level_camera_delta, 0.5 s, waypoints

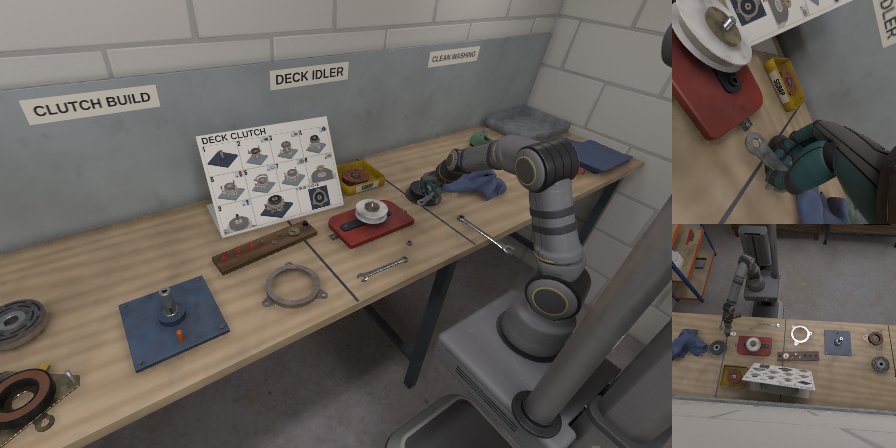R 341 647 1021, 25 95 17, -57 0 82, 15, tips 13 25 104, 19 53 105, 5 53 105. Base. Camera 735, 3 61 79, 100 -5 0

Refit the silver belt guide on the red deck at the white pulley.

R409469485481502529485t500507499i500497499m500497499 B500500500
